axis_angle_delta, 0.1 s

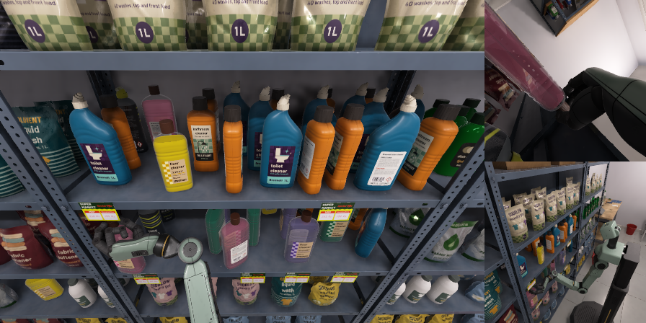R 533 405 1026, 64 72 28, -75 66 0, 24, tips 22 35 148, 32 79 149, 8 78 149, -14 51 68. Base. Head 0 31. Camera 121 1 1512, 85 0 -52, 0 -100 0

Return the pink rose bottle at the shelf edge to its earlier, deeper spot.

position: -2.7 -0.5 0.3; rotation: -0.04 0.03 1.00 0.7; gripper: 0.9; thumb: 0.0 2.4 -0.8; index: -0.2 -1.4 -0.4; middle: 0.0 -1.0 -0.4; ring: 0.0 0.0 0.0
